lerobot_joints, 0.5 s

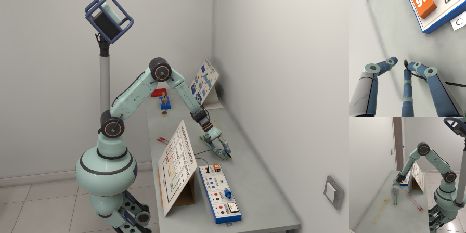R joints -7 32 111 -94 32 -27, 566 -61 67, 49 -46 -74, -29 71 -64, 18, tips 0 -34 151, 7 4 147, -7 4 147. Torso joints 279. Base. Camera 150 -1453 1054, 9 88 -47, 99 -13 -4
{"j1.pos": -6.6, "j2.pos": 32.4, "j3.pos": 111.2, "j4.pos": -93.6, "j5.pos": 31.6, "j6.pos": -26.7, "grip.pos": 13, "thumb_x.pos": 0.0, "thumb_y.pos": -34.4, "thumb_z.pos": 150.8, "index_x.pos": 7.4, "index_y.pos": 4.4, "index_z.pos": 146.8, "middle_x.pos": -7.4, "middle_y.pos": 4.3, "middle_z.pos": 146.7, "t1.pos": 279.5, "forward.pos": 0.0, "left.pos": 0.0, "turn_left.pos": 0.0}

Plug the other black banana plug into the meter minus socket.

{"j1.pos": -6.7, "j2.pos": 32.4, "j3.pos": 111.2, "j4.pos": -93.6, "j5.pos": 31.6, "j6.pos": -26.7, "grip.pos": 6, "thumb_x.pos": 0.0, "thumb_y.pos": -20.5, "thumb_z.pos": 149.7, "index_x.pos": 6.7, "index_y.pos": 3.8, "index_z.pos": 146.1, "middle_x.pos": -7.5, "middle_y.pos": 4.4, "middle_z.pos": 146.6, "t1.pos": 279.5, "forward.pos": -0.1, "left.pos": -0.1, "turn_left.pos": 0.0}
